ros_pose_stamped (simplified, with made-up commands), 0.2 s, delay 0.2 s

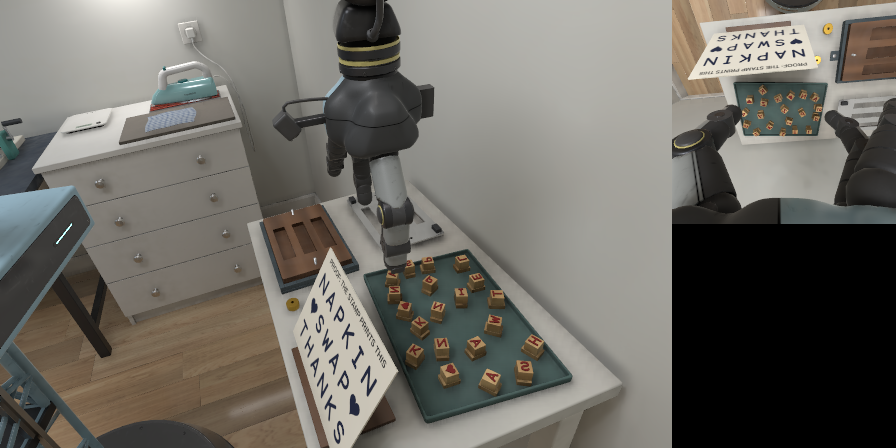R 639 15 216, -2 1 -100, -9 100 1, 115, tips 0 -70 176, 30 125 157, 0 68 178, -30 125 157. Base. Camera 583 -401 502, 1 82 -57, 99 -9 -12
pose: {position: {x: 0.6390, y: 0.0145, z: 0.2163}, orientation: {x: 0.046, y: -0.999, z: -0.004, w: 0.008}}
gripper: {position: 0.1155}
thumb: {thumb_x: 0.0000, thumb_y: -0.0703, thumb_z: 0.1757}
index: {index_x: 0.0303, index_y: 0.1249, index_z: 0.1567}
middle: {middle_x: 0.0000, middle_y: 0.0685, middle_z: 0.1782}
ring: {ring_x: -0.0303, ring_y: 0.1249, ring_z: 0.1567}
base: {forward: 0.0000, left: 0.0000, turn_left: 0.000}

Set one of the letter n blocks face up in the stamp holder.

pose: {position: {x: 0.6416, y: 0.0093, z: 0.2106}, orientation: {x: 0.050, y: -0.999, z: -0.003, w: 0.003}}
gripper: {position: 0.1149}
thumb: {thumb_x: 0.0000, thumb_y: -0.0711, thumb_z: 0.1761}
index: {index_x: 0.0303, index_y: 0.1241, index_z: 0.1567}
middle: {middle_x: 0.0000, middle_y: 0.0682, middle_z: 0.1779}
ring: {ring_x: -0.0303, ring_y: 0.1241, ring_z: 0.1567}
base: {forward: -0.0001, left: 0.0000, turn_left: 0.000}
